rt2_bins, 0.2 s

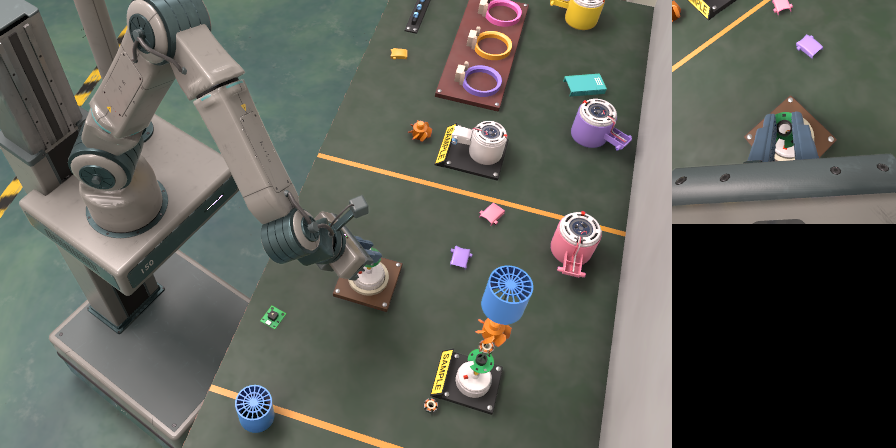R 567 130 95, 24 63 -74, 93 -36 0, 16. Base. Camera 925 -451 1140, -34 46 -82, 80 60 0

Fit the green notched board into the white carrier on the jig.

0 130 127 126 128 128 129 228 128 128 128
